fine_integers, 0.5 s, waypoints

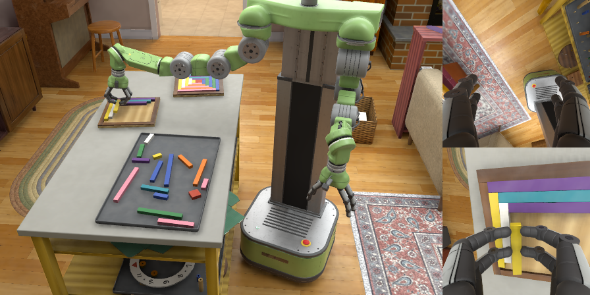R 212 -838 853, 6 -13 -99, -44 88 -15, 12, tips 18 -14 129, 18 14 130, -18 14 130, -18 -14 130. L 473 255 833, 0 1 -100, -19 -98 -1, 126, tips 18 74 147, 18 -74 147, -18 -74 147, -18 74 147. Base. Camera 1644 415 1848, -74 -36 -57, -43 90 -2
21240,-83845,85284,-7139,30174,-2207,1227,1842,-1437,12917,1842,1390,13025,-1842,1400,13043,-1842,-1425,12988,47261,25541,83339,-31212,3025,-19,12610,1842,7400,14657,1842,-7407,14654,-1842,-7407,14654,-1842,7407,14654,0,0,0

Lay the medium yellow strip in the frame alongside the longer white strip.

21217,-84414,82832,-7113,30085,-2503,0,1842,-1087,12694,1842,693,12626,-1842,603,12644,-1842,-577,12537,47257,25556,83330,-31224,3024,-16,12610,1842,7400,14657,1842,-7407,14654,-1842,-7407,14654,-1842,7408,14654,11,4,-2
